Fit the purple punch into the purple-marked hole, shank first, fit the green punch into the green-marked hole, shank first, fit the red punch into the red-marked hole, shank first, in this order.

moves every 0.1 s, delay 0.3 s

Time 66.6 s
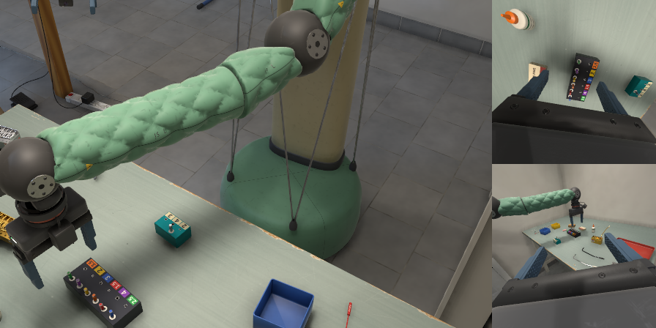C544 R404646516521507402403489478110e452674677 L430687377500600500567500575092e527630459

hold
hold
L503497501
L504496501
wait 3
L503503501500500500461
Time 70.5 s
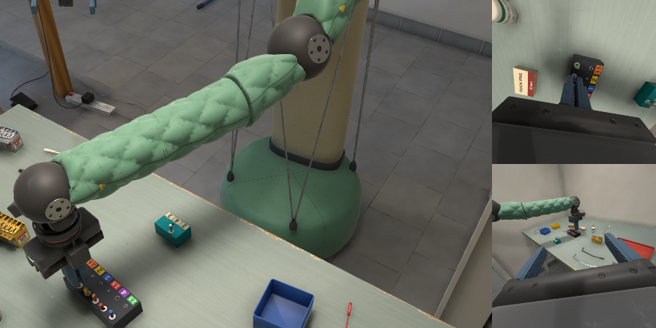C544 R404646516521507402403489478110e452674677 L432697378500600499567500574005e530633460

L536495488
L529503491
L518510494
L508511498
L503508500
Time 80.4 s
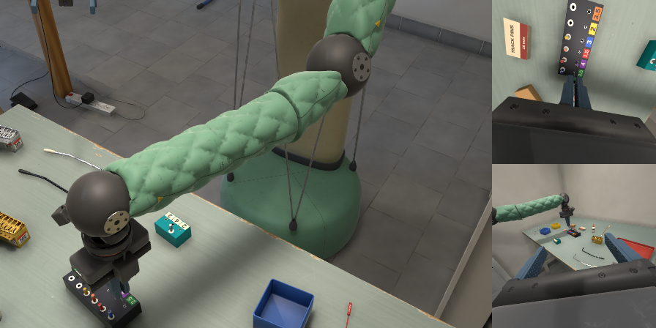C544 R404646516521507402403489478110e452674677 L453694368496600502568501574004e547640455

hold
hold
L501498501501500500500
L500498501
L500498501
hold
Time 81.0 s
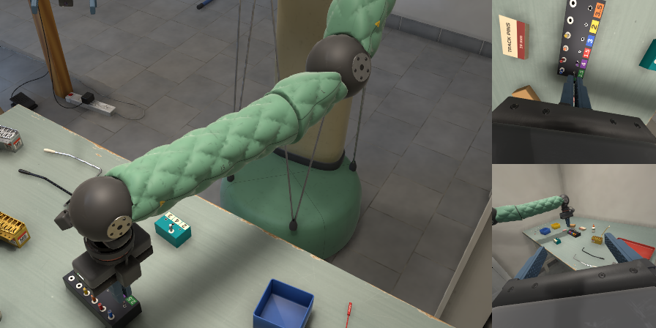C544 R404646516521507402403489478110e452674677 L453695368497600503568500574004e546640455

hold
L502500501
L502502501
L502503501
L502502501
L502502501
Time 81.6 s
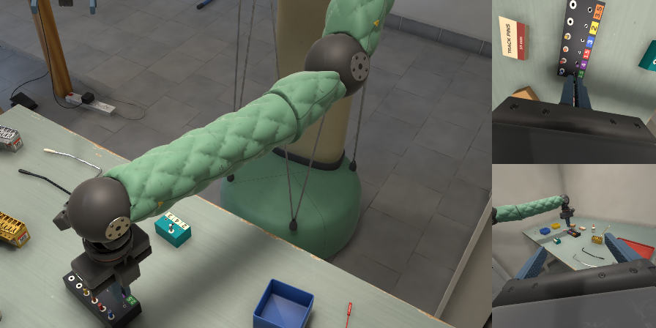C544 R404646516521507402403489478110e452674677 L453695368497600503568500574004e546639455

L502502501
L501501501
hold
L501498501
hold
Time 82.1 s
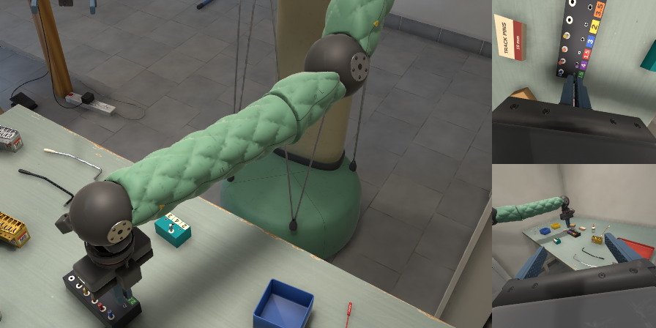C544 R404646516521507402403489478110e452674677 L453697368497600503568500574005e546640456

hold
L501501501
L501504501
L501506501
L501508501
L501510501
L501510501
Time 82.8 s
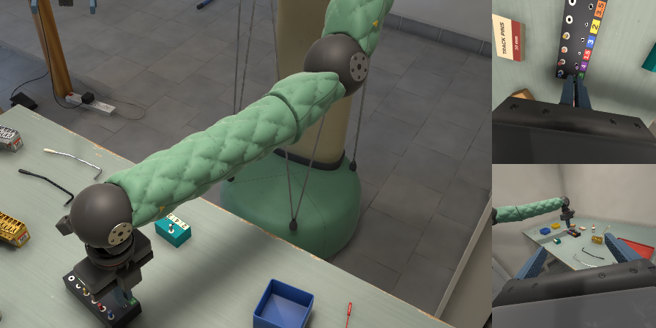C544 R404646516521507402403489478110e452674677 L453698368497600503568500574005e545640456

L502505501
L502501501499500500510
L502499501499500500509
hold
hold
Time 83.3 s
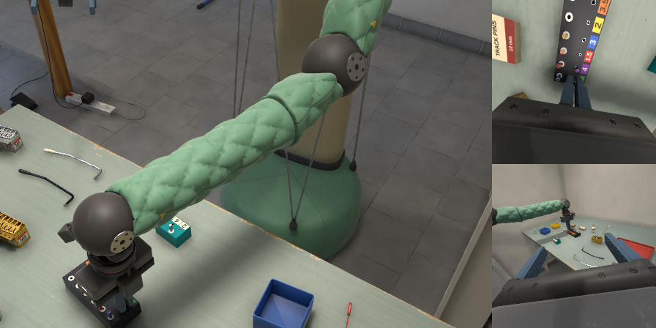C544 R404646516521507402403489478110e452674677 L453702368497600503568500574005e545640456

hold
hold
hold
hold
L502498501
hold
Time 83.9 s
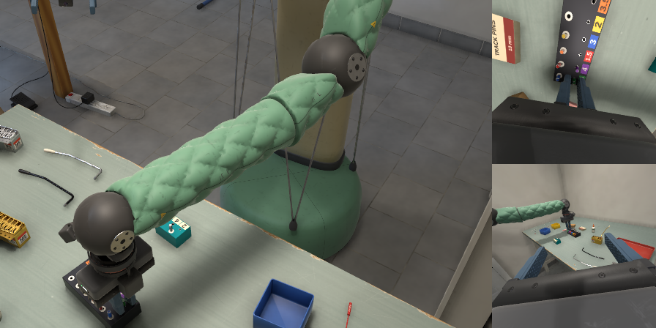C544 R404646516521507402403489478110e452674677 L453702368497600503568500574014e545640457

L502498500
hold
L502498501
L502497501
L502492501
L500487501500500500503
L495484500
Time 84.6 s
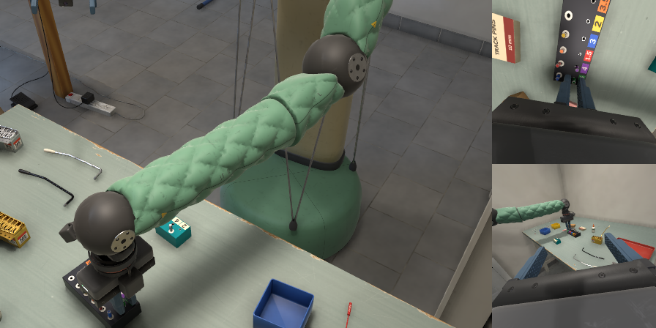C544 R404646516521507402403489478110e452674677 L453702368497600503568500574014e545641457

L488483498500500500507
L484489498499500499500
L482497498498500498500
L488501499498500498500
L494498499498500499500
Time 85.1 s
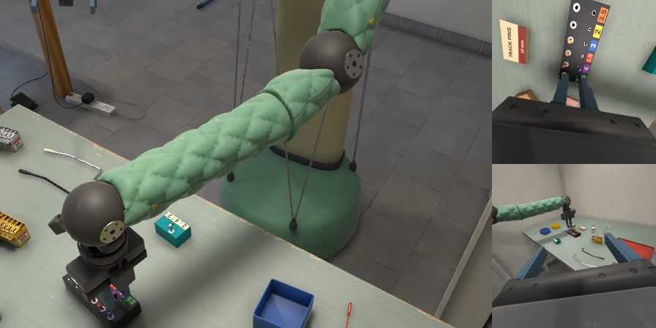C544 R404646516521507402403489478110e452674677 L449696367497600502568500574021e541636455

L499499500
hold
hold
hold
hold
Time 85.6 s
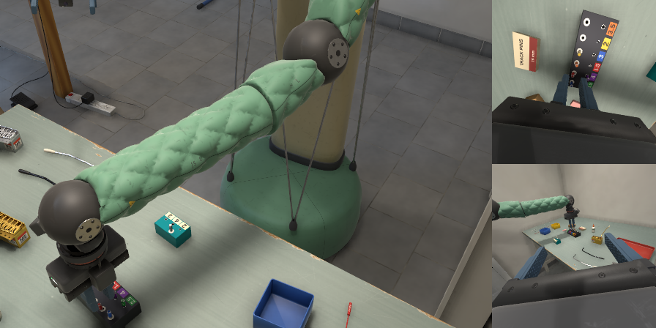C544 R404646516521507402403489478110e452674677 L445697367500600500568500574021e536633455

L501498501
L501498501
L501498501
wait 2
L501503501
L501507501
L502508501
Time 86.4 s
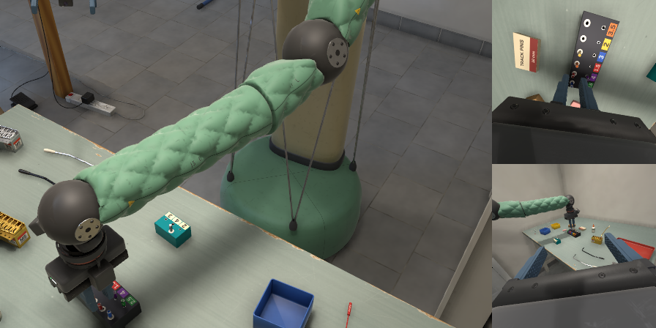C544 R404646516521507402403489478110e452674677 L444697367500600500568501574021e535632455

L502507501
L501505501
L501502502
hold
hold
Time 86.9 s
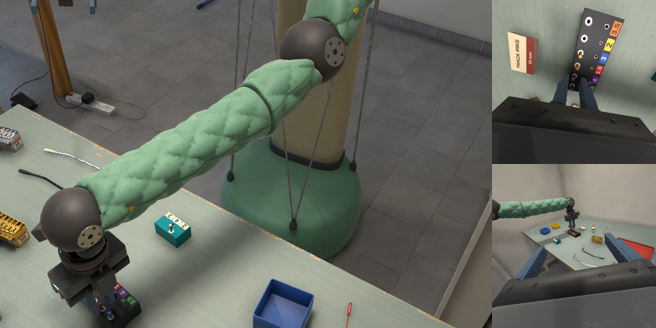C544 R404646516521507402403489478110e452674677 L444701367500600500568500574021e534632456

L502498501
hold
hold
hold
L502498501500500500479
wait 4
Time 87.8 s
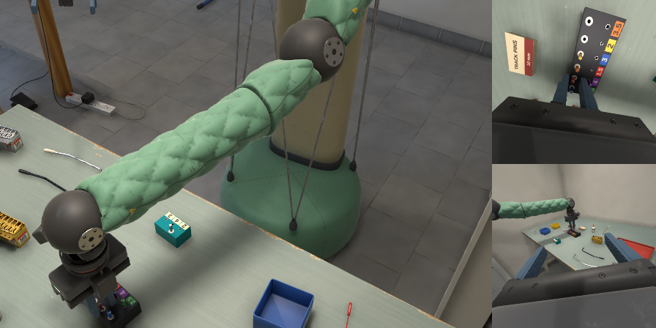C544 R404646516521507402403489478110e452674677 L444702367500600500568500574021e534632456

hold
L501495501
L501491501
L502483501
L502475502e500491494
L502475507
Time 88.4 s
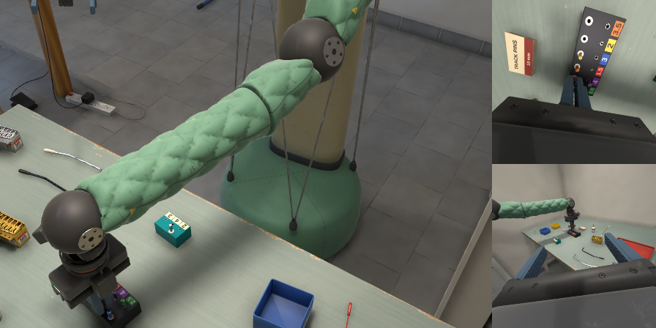C544 R404646516521507402403489478110e452674677 L444701367500600500568500574004e534632456

L503484517
L503494523
L503502520
L502506512
L501506506501500501500
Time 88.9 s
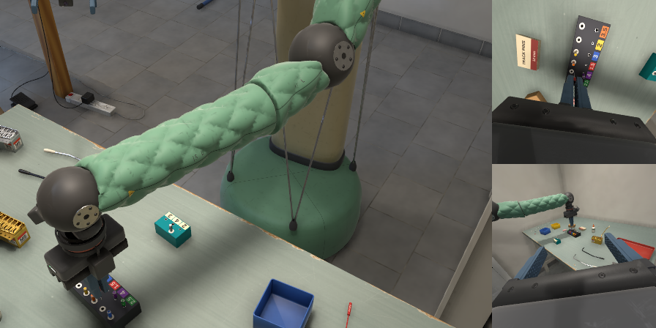C544 R404646516521507402403489478110e452674677 L445692372500600499568501574004e541638457

L501503502
L502501501
hold
hold
hold
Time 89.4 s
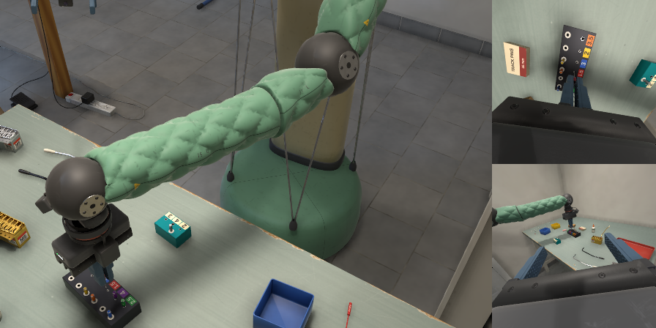C544 R404646516521507402403489478110e452674677 L445695376499600500568501574004e542641458

L502500501499500499500
L502502501
L501503501
L501502500
L502502500
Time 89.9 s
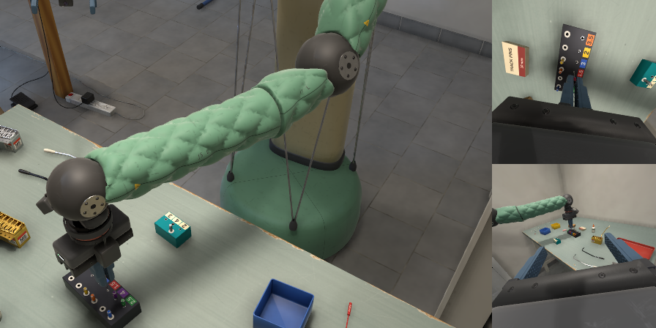C544 R404646516521507402403489478110e452674677 L445695376500600500568501574004e542641459

L502502501
hold
hold
hold
L501501501
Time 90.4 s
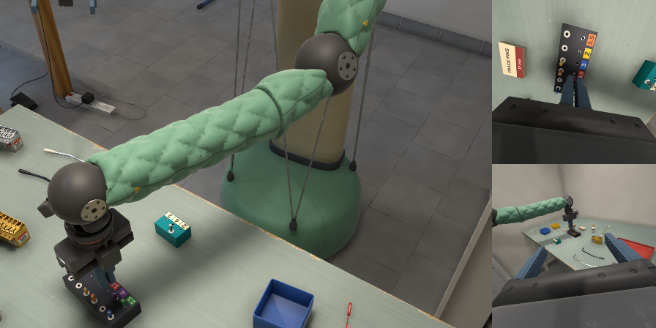C544 R404646516521507402403489478110e452674677 L445697376500600499568501574004e542641459

L501504501
L502506500
L502507501
L501506501
L501505501
L501503501
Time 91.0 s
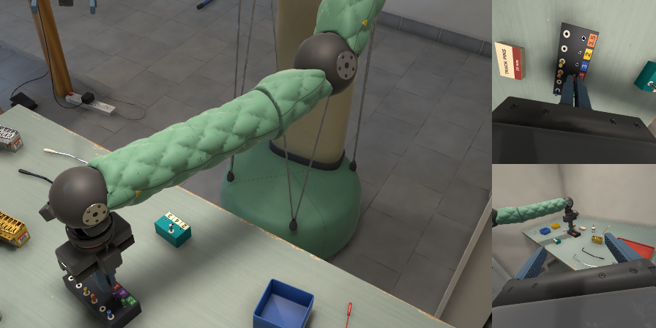C544 R404646516521507402403489478110e452674677 L445700376500600499568501574005e541641459

L501501501500500500510
L501500501500500500509
hold
hold
hold
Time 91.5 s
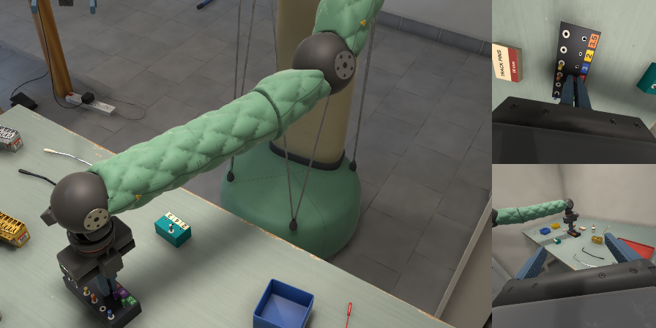C544 R404646516521507402403489478110e452674677 L445702376500600500568500574015e540641460

hold
hold
hold
L502494500
L501490500
L500486501502498504500
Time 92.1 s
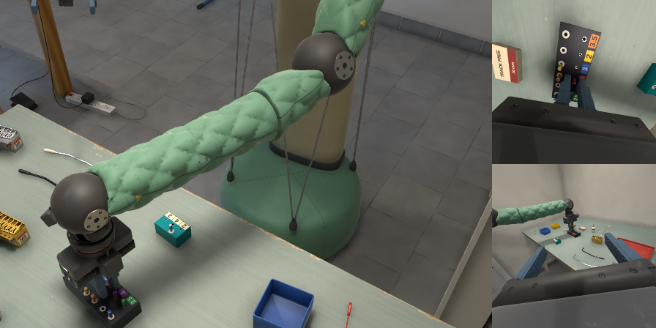C544 R404646516521507402403489478110e452674677 L445702376500600500568500574014e541641460

L499483502504496508500
L500480502506494511500
L499476503508493513504
L500476505509493514500
L501475507509493515515e508508503
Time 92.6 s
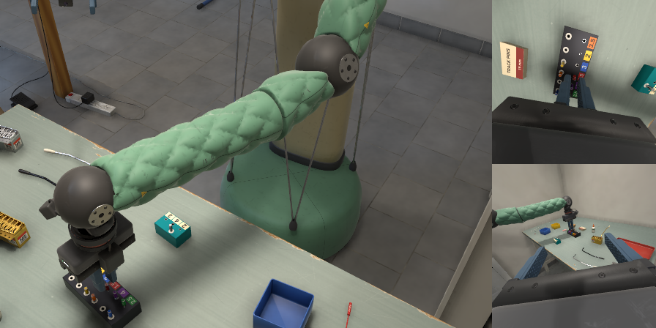C544 R404646516521507402403489478110e452674677 L444695376490599505563503577014e543643460

L503475509508492515500e510511505
L504476511508492514510
L505479512509492514500
L506483512509492515510
L506485511508493515500
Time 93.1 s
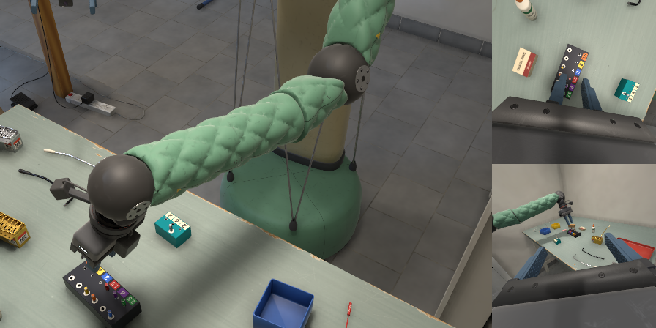C544 R404646516521507402403489478110e452674677 L444683380463592516551505586039e550651463

L504487510508493514510
L503489508509492515500
L502491506508493514500
L502492504507494512500
L501494503505496508500
